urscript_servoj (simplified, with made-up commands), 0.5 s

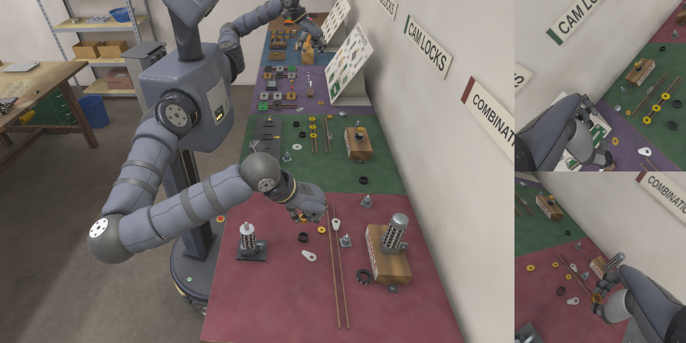R joints 38 77 -21 117 92 -73 2, 461 -323 198, -4 5 -100, 84 54 0, 14, tips 15 33 124, 24 63 126, 6 61 124, -10 43 56, -22 42 51. L joints 98 114 -69 118 101 -80 0, 330 499 273, 0 0 -100, -99 10 0, 29, tips 16 -16 107, 16 -78 108, 6 -43 74, -10 -41 66, -21 -39 60. Torso joints 685. Camera 525 -790 753, -26 70 -66, 95 30 -5
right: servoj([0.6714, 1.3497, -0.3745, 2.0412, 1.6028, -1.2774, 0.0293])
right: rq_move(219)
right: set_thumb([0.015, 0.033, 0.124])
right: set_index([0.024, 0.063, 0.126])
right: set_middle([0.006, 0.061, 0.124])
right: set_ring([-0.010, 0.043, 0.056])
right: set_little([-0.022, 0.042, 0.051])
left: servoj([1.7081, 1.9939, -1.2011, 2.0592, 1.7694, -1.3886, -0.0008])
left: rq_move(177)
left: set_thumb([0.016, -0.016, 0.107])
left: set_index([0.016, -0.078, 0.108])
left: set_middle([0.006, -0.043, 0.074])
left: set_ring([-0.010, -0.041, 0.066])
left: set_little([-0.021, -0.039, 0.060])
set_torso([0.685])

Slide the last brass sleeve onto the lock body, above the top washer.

right: servoj([0.6406, 1.8941, -0.6376, 2.2134, 2.2282, -0.9277, -0.6506])
right: rq_move(254)
right: set_thumb([0.016, 0.044, 0.121])
right: set_index([0.023, 0.055, 0.124])
right: set_middle([0.006, 0.059, 0.123])
right: set_little([-0.022, 0.042, 0.050])
left: servoj([1.7073, 1.9931, -1.2000, 2.0629, 1.7672, -1.3881, 0.0031])
left: rq_move(178)
